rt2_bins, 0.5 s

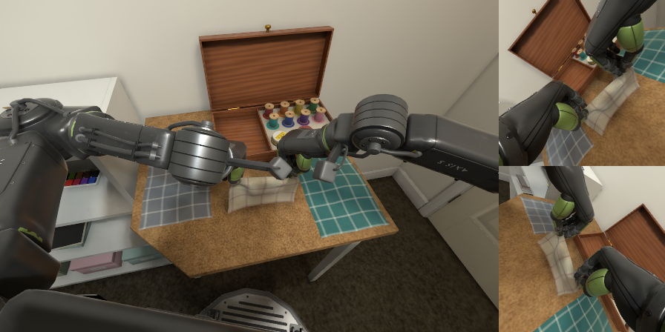R 401 -35 118, 1 0 -100, 54 84 1, 0, tips 16 43 122, 22 51 125, 3 47 125, -13 47 121, -27 49 109. L 367 82 114, 0 0 -100, -100 2 0, 0, tips 18 -45 121, 21 -58 126, 4 -49 125, -13 -48 122, -28 -50 110. Base. Head 9 52. Camera 97 11 514, 61 9 -79, 15 -99 0

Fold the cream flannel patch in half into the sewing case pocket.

0 133 130 158 128 128 124 255 128 128 128 128 128 128 128 128 128 128 128 128 128 128 128 133 129 158 128 128 125 255 128 127 127 128 129 127 128 129 127 128 128 128 128 128 128 128 128 128 128 128
